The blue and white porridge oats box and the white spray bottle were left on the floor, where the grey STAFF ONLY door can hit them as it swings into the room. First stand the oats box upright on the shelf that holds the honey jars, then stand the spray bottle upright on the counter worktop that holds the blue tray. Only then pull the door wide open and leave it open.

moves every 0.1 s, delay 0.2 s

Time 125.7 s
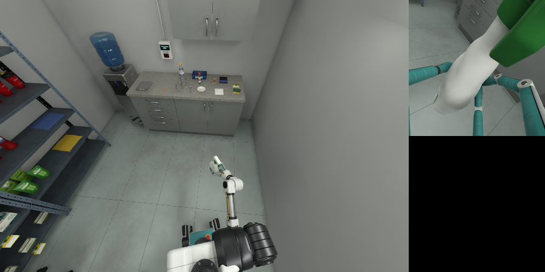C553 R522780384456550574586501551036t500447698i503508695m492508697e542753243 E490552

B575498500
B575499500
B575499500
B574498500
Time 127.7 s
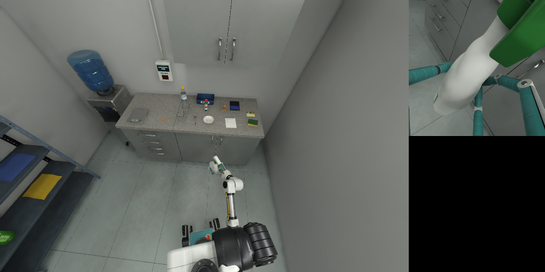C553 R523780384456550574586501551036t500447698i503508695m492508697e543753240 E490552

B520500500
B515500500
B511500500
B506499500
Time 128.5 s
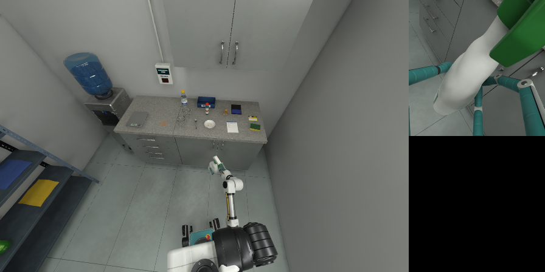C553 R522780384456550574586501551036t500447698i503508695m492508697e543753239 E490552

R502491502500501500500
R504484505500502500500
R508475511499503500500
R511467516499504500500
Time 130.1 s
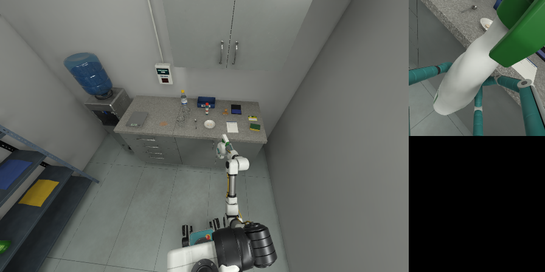C553 R539739408474554580595498532036t500446698i503508695m492508697e541749275 E490552

R517448536499508499500
R514455542499507499500
R508467550499506499500
R503479556
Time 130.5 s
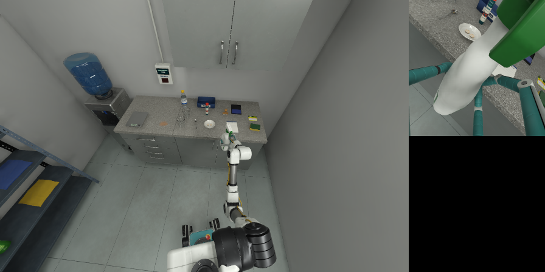C553 R547721420483556581597497523036t500446698i503508695m492508696e542739297 E490552

R498493559500503499500
R494503559
R490510559
R489512558e502472529
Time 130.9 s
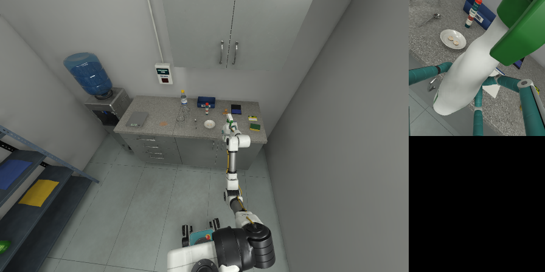C553 R548716438487558581598496519036t500446698i503508695m492508696e542730310 E490552

R489512554
R491511548
R492509540
R493507533
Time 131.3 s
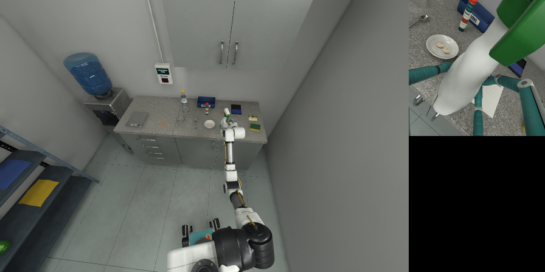C553 R545721457488558581598496518036t500446698i503508695m492508696e542721319 E490552

R494505525
R495503518
R496500510
hold
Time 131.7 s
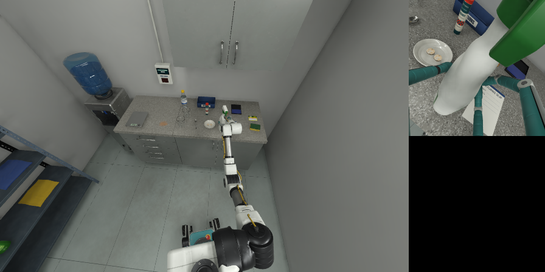C553 R543724467488558581598496518036t500446698i503508695m492508696e541715323 E490552

R498496500
hold
hold
R499496498500500501500
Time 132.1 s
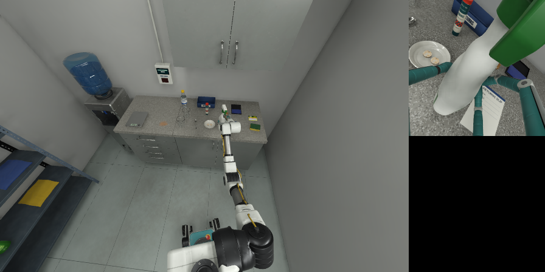C553 R543725470488557581598496518036t500446698i503508695m492508696e541713325 E490552

hold
R499498497
R499501497
R499503497
R499504498
R499503498
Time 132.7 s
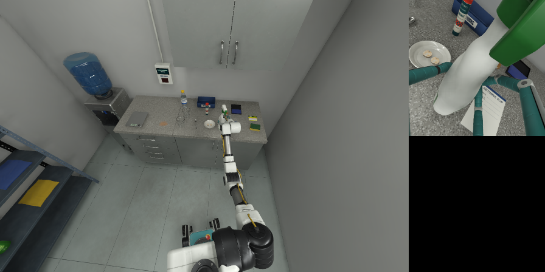C553 R543726470487557581598496518036t500446698i503508695m492508696e541713324 E490552

R499503497
R499503497
R499503497
R499503497
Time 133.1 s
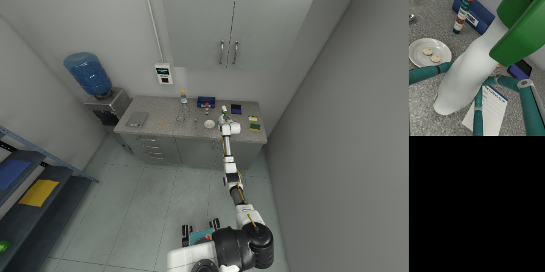C553 R543729470487557581598496518036t500446698i503508695m492508696e541714324 E490552

R499504497
R499504497
R499504498
R499503498
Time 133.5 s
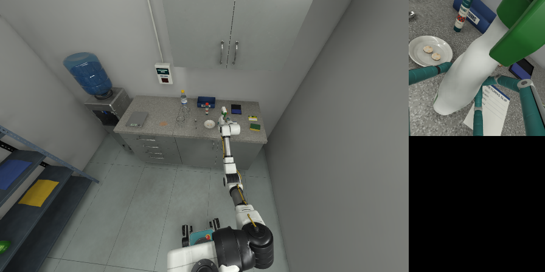C553 R543731470487557581598496518036t500446698i503508695m492508696e541715323 E490552

R499504497
R499504497
R499504497
R499504497
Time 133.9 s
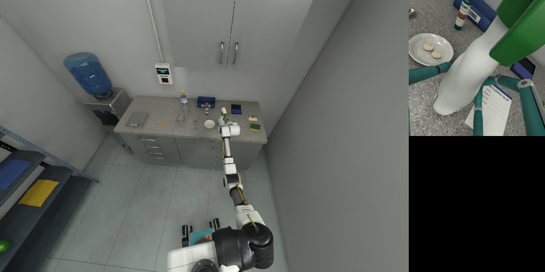C553 R542733470487557581598496518036t500446698i503508695m492508696e541715323 E490552

R499505497i498470492m512470488
R499507497
R499496498
hold
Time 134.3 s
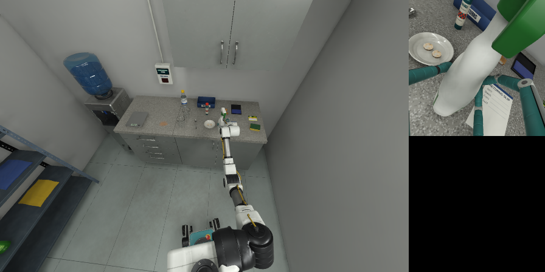C553 R543734471487556582598496518036t500446698i505508696m493508696e541716323 E490552

hold
hold
hold
hold
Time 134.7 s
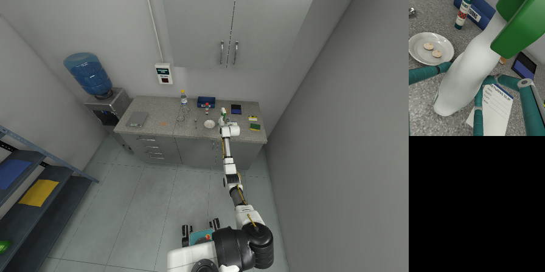C553 R543734471487557581598497518036t500446698i505508696m493507696e541716323 E490552

R499496497500500501500
Rm510471489
hold
R499496498500500500500
R499496497
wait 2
R499496498500500501500
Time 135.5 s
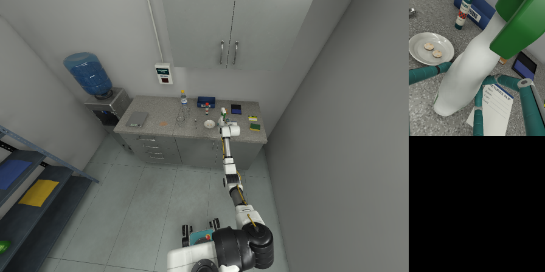C553 R542734470487557581598497518036t500446698i505508696m493508696e541716323 E490552

R499498498500500500500t500537493i494482494m512483492
Rt500513499i499493499m503493498
Rt500499500i501500500m499500500
Rt500498500m498500500
Rt500498500i502500500m498500500
Rt500499500i503500500m498500500
Rt500496501i509503501m492503501
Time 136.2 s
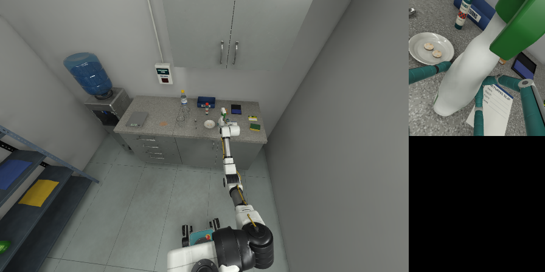C553 R543734470487557581598497518041t500443698i505509696m492510697e541716323 E490552

Rt500490501i525509502m477510502
R499499499t500487501i538516502m466515502
Rt500487501i535517502m468516502
Rt500494500i521511501
Rt500499500
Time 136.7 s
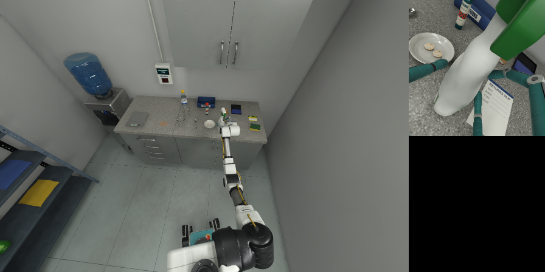C553 R543734471487557581598497518077t500433699i528518698m471518699e541716324 E490552

Rt500503500
Rt500504500m499500500
Rt500505500
Rt500505500
Rt500504500
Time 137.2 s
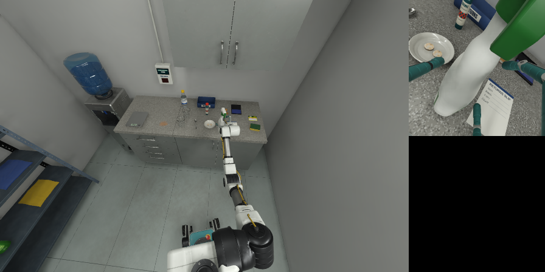C553 R543734471487557581598497518109t500430699i549529699m451528700e541715324 E490552

Rt500504500
Rt500504500
Rt500505500
Rt500505500
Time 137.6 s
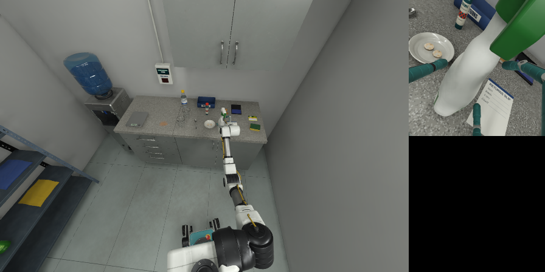C553 R543734471487557581598497518106t500436699i549529699m451528700e541715324 E490552

Rt500505500
R499498497
R500497491501499499500
R501496483
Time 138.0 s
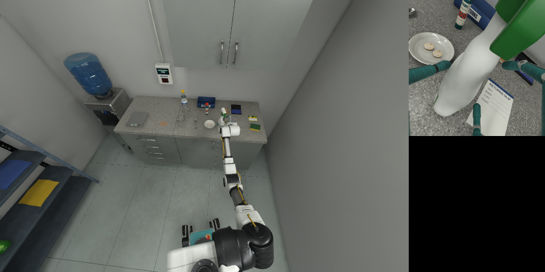C553 R543734471487557581598497518101t500442699i549529699m451528700e541715324 E490552

R503495471
R505492460
R507492449
R508490441
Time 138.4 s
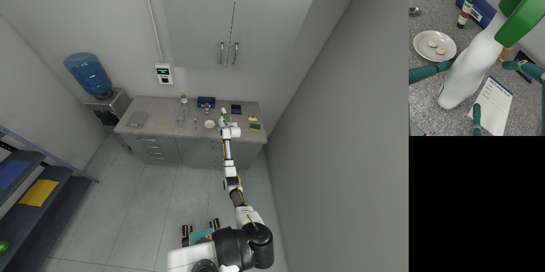C553 R544733464487557581598496519101t500443699i549529699m451528700e541722319 E490552

R508490436
R508490434e504532461
R505491433e504530461
R502492433499498500500t500503500i497498500m502499500
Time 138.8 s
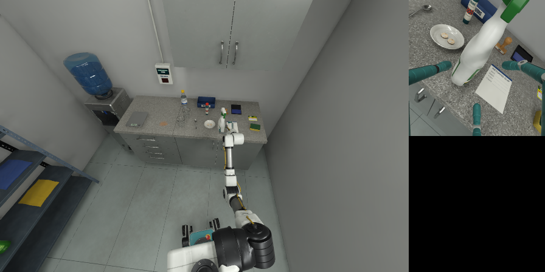C553 R547731445487556582598496518101t500443699i549529699m451528700e541733307 E490552

R497494433500497501500t500509500i492495500m507496500
R492496434500496501500t500512500i489493500m510494500
R485498435500495501500t500511500i490494500m510494500
R480500437499493501500t500509499i489493499m511494499
